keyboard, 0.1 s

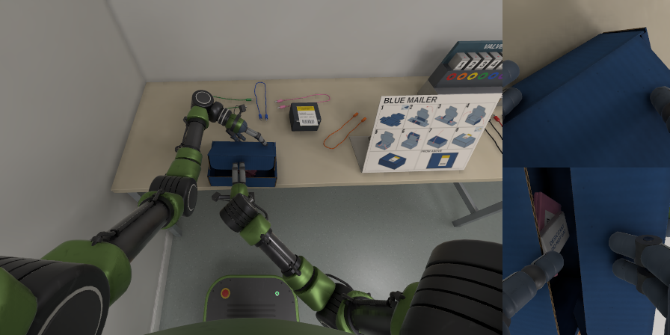R -42 664 393, -5 28 96, -2 -96 28, 37, tips 0 -27 145, 12 26 146, -12 28 145. L 4 684 544, 54 84 -1, 73 -48 -49, 103, tips 0 61 145, 12 -59 147, -12 -59 146. Base. Head 0 58. Camera 1576, 0 85 53, 100 0 0

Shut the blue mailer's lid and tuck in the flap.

R> f1 s1 k4 z4 L> x15 thumb 0 -1 1
